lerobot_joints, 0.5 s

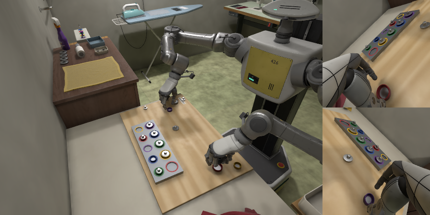R joints 66 77 -59 121 -115 66 -125, 552 -231 54, 0 0 -100, 98 18 0, 24, tips 14 22 134, 16 79 136, 7 47 80, -11 44 71. L joints 51 61 -47 129 54 -75 49, 603 184 55, 0 0 -100, -90 43 0, 32, tips 13 -18 134, 16 -84 135, 6 -47 80, -11 -43 71. Torso joints 546. Base. Camera 1003 483 713, -38 -68 -62, -84 53 -7
{"right_j1.pos": 65.8, "right_j2.pos": 77.2, "right_j3.pos": -58.9, "right_j4.pos": 121.0, "right_j5.pos": -115.4, "right_j6.pos": 65.9, "right_j7.pos": -125.4, "right_grip.pos": 23, "right_thumb_x.pos": 13.9, "right_thumb_y.pos": 22.5, "right_thumb_z.pos": 134.4, "right_index_x.pos": 16.0, "right_index_y.pos": 78.8, "right_index_z.pos": 135.5, "right_middle_x.pos": 6.8, "right_middle_y.pos": 46.8, "right_middle_z.pos": 79.8, "right_ring_x.pos": -10.7, "right_ring_y.pos": 43.6, "right_ring_z.pos": 71.3, "left_j1.pos": 51.1, "left_j2.pos": 61.2, "left_j3.pos": -46.8, "left_j4.pos": 128.7, "left_j5.pos": 53.9, "left_j6.pos": -74.9, "left_j7.pos": 48.5, "left_grip.pos": 30, "left_thumb_x.pos": 13.2, "left_thumb_y.pos": -17.9, "left_thumb_z.pos": 133.8, "left_index_x.pos": 15.9, "left_index_y.pos": -83.9, "left_index_z.pos": 135.2, "left_middle_x.pos": 6.4, "left_middle_y.pos": -47.3, "left_middle_z.pos": 79.8, "left_ring_x.pos": -10.7, "left_ring_y.pos": -43.3, "left_ring_z.pos": 71.2, "t1.pos": 545.6, "forward.pos": 0.0, "left.pos": 0.0, "turn_left.pos": 0.0}

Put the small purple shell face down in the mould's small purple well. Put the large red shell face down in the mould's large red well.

{"right_j1.pos": 63.6, "right_j2.pos": 76.2, "right_j3.pos": -59.9, "right_j4.pos": 121.1, "right_j5.pos": -118.7, "right_j6.pos": 64.6, "right_j7.pos": -124.1, "right_grip.pos": 13, "right_thumb_x.pos": 15.3, "right_thumb_y.pos": 30.0, "right_thumb_z.pos": 134.5, "right_index_x.pos": 16.1, "right_index_y.pos": 71.0, "right_index_z.pos": 135.6, "right_middle_x.pos": 6.8, "right_middle_y.pos": 46.8, "right_middle_z.pos": 80.0, "right_ring_x.pos": -10.7, "right_ring_y.pos": 43.6, "right_ring_z.pos": 71.1, "left_j1.pos": 48.5, "left_j2.pos": 60.1, "left_j3.pos": -48.2, "left_j4.pos": 128.1, "left_j5.pos": 50.5, "left_j6.pos": -73.2, "left_j7.pos": 48.2, "left_grip.pos": 23, "left_thumb_x.pos": 13.4, "left_thumb_y.pos": -22.8, "left_thumb_z.pos": 133.8, "left_index_x.pos": 16.0, "left_index_y.pos": -77.4, "left_index_z.pos": 135.3, "left_middle_x.pos": 6.3, "left_middle_y.pos": -47.4, "left_middle_z.pos": 80.0, "left_ring_x.pos": -10.7, "left_ring_y.pos": -43.0, "left_ring_z.pos": 71.1, "t1.pos": 545.7, "forward.pos": 0.1, "left.pos": -0.1, "turn_left.pos": 0.0}
